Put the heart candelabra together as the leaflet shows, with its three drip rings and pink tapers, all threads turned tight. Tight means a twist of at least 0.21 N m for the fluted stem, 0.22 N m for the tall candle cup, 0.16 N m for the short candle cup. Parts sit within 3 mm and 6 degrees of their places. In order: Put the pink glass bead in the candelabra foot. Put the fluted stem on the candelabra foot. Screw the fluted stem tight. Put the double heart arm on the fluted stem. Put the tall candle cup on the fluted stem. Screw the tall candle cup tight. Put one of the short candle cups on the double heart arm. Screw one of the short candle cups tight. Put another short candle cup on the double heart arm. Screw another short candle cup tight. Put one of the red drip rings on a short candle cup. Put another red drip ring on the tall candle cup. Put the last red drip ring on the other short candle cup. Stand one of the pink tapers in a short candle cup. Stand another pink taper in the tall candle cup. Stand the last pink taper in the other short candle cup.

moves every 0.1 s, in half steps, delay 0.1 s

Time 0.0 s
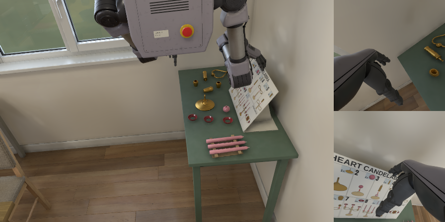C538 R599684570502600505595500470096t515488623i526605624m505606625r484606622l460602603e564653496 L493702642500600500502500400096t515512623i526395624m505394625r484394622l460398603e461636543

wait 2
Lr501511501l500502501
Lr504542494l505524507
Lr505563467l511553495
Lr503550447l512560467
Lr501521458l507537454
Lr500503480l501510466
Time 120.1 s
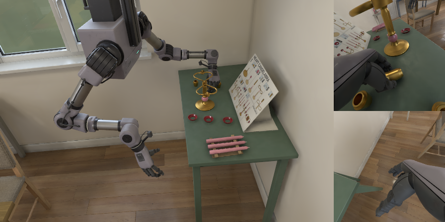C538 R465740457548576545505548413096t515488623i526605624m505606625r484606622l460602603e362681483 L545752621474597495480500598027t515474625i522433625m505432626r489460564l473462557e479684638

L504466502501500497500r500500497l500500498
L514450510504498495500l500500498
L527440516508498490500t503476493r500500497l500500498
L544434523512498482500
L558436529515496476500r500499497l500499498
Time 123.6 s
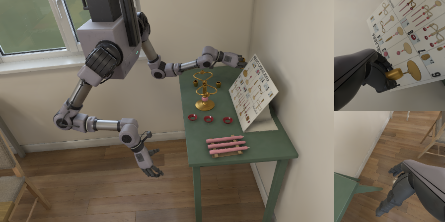C538 R464740456548575545505548413096t515488623i526605624m505606625r484606622l460602603e361681483 L593697603580537548448500586027t515474624i522434625m505432625r488458556l472460552e467699609

L493504497500500500500 B463477500
B456472500
B450468500
B446466501
B445465501
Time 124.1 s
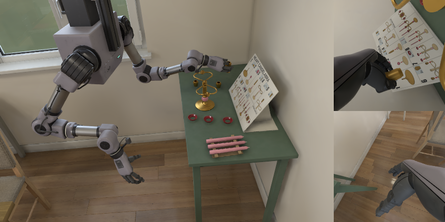C538 R439740448548575545505548413096t515488623i526605624m505606625r484606622l460602603e339681476 L568697595580537548448500586027t515474624i522434625m505432625r488458556l472460552e445699601

B448467500
B453471500
B459475500
B467479500
B476485500
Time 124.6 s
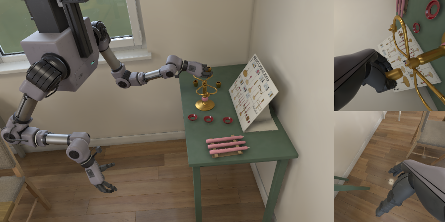C538 R409740439548576545505548413096t515488623i526605624m505606625r484606622l460602603e309681466 L538698586580537548448500586027t515474624i522434625m505432625r488458556l472460552e414699591

B487492500
hold
hold
Lt501476493r500499499l500499499
hold
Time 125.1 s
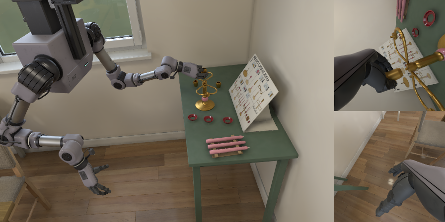C538 R404740437548575545505548413096t515488623i526605624m505606625r484606622l460602603e301681463 L534697584580537548448501586027t515474624i522434625m505432625r488458556l472460552e407699589

hold
hold
hold
L502502499
L503506498501500502500
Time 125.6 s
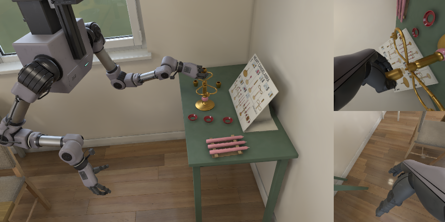C538 R404740437548576545505548413096t515488623i526605624m505606625r484606622l460602603e301681463 L533698584580537548448500586027t515474625i522434625m505432625r488457556l472460551e407699589

L503508498
L503508498501500502500
L503510498
L503510498
L502510499
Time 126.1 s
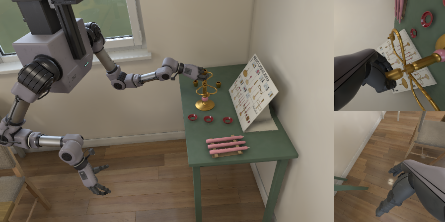C538 R404740437548576545505548413096t515488623i526605624m505606625r484606622l460602603e301681463 L534700583579537548448499586027t515474625i522434625m505432625r488457556l472460551e407699588

L500510500
L500508500
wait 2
L500500500t502479494i499510497m500510496
Lt501491498i500504499m500504499
Lt500501500i500499500m500500501
Lm500499500
Li500499500
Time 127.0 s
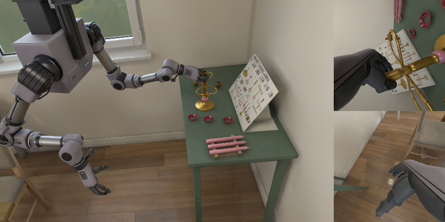C538 R404740437548576545505548413096t515488623i526605624m505606625r484606622l460602603e301681463 L534702583579537548448499586030t515477625i522432625m505431626r488457556l472460551e407700587

Lt500501500m500499499
Lt500502500i500498500m500498500
Lt500506500i501495500m500494500r500501502l500501502
Lt500507500i501492500m500492500r500502506l501502505
Lt500505500m500495500r500503507l501503506
Lr500502506l500501505
Lr500501505l500500504
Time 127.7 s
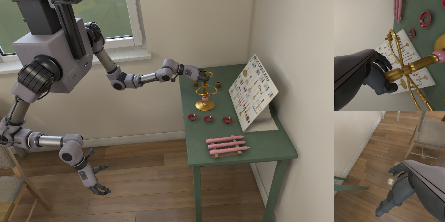C538 R404740437548576545505548413096t515488623i526605624m505606625r484606622l460602603e301681463 L534702583579537548448499586045t515483625i523425625m505423625r489459561l473462555e407700587

Lr500500503l500500502
L499500498
Lt500499500l500500501
hold
L497498499
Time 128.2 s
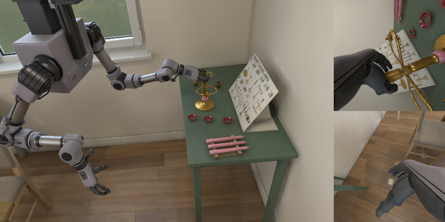C538 R404740437548576545505548413096t515488623i526605624m505606625r484606622l460602603e301681463 L534702583579537548448499586046t515484625i523424625m505423625r489460565l473462559e407700587

L489492495
L481484489
L472472483500498500500
L464462478498496501500
L476456482489492502500
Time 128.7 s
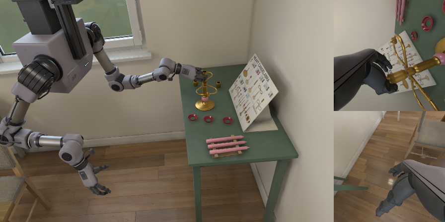C538 R404740437548576545505548413096t515488623i526605624m505606625r484606622l460602603e301681463 L529698580579537549447499585045t515483625i523424625m505423625r489460566l473462560e404700585

L496454493482486502500
L511452502478480503500
L516454506475476502500
L517460508473474503500
L517464508472474502500
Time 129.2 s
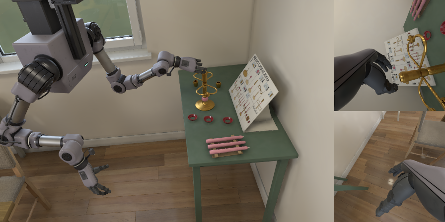C538 R404740437548576545505548413096t515488623i526605624m505606625r484606622l460602603e301681463 L529686580569549553434513574045t515483625i523424625m505423625r489460566l473462560e409700579

L515470509472476502500
L514474510472474504500
L512482511474474505500
L513486508473474503500
L511492509473474503500
